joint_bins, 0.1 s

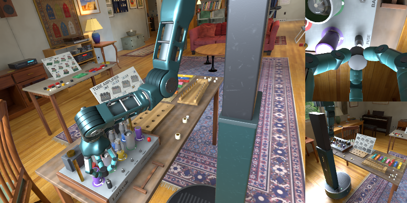R joints -72 17 77 -40 -98 -87, 266 343 151, 0 0 -100, -90 44 0, 22, tips 0 -17 152, 18 10 152, -17 10 152. Torso joints 842. Base. Camera -170 627 627, 50 -74 -45, -86 -50 -12

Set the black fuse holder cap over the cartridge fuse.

128 129 121 128 132 132 12 128 128 128 128 128 128 128 128 128 128 128 128 128
